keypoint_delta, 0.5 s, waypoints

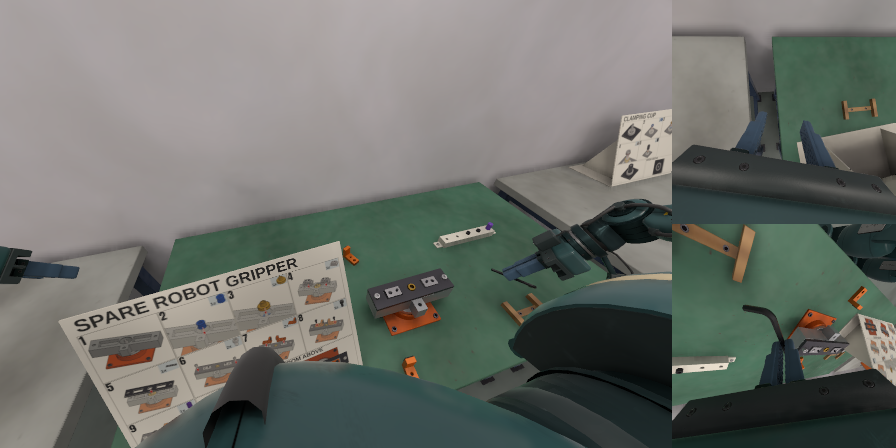R 403 435 301, -55 83 6, -50 -26 -83, 5. L -488 322 225, 1 87 49, 100 -1 0, 48. Base. Head -17 43. Camera 1426, 0 68 73, 100 0 0

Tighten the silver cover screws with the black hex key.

R548538457507497527527516530
